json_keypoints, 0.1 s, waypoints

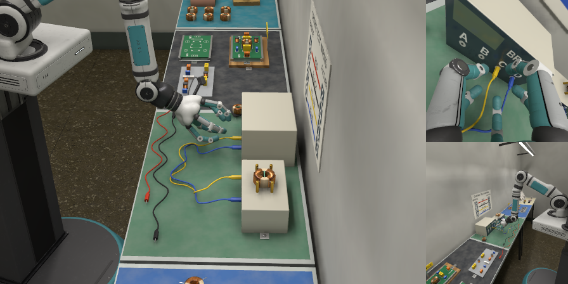R 622 155 84, 80 28 -54, 16 -95 -26, 57, tips 0 -36 146, 35 -11 147, 21 30 147, -21 30 146, -34 -11 146. Base. Camera 1148 -1272 1037, -30 78 -55, 94 35 -1
{"arm": {"points": [526.5, 121.8, 148.3, 616.2, 191.3, 93.7, 628.2, 118.3, 74.1], "thumb": [0.0, -35.9, 146.4], "index": [34.6, -11.0, 146.6], "middle": [21.3, 29.5, 146.6], "ring": [-21.4, 29.6, 146.3], "little": [-34.5, -11.2, 146.4]}, "base": [0.0, 0.0, 0.000]}

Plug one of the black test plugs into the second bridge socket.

{"arm": {"points": [490.5, 116.7, 172.5, 555.9, 203.0, 108.4, 583.9, 134.5, 90.0], "thumb": [0.0, -35.5, 146.4], "index": [35.2, -11.2, 146.9], "middle": [21.5, 30.2, 146.5], "ring": [-21.3, 29.5, 146.2], "little": [-35.0, -11.1, 146.5]}}
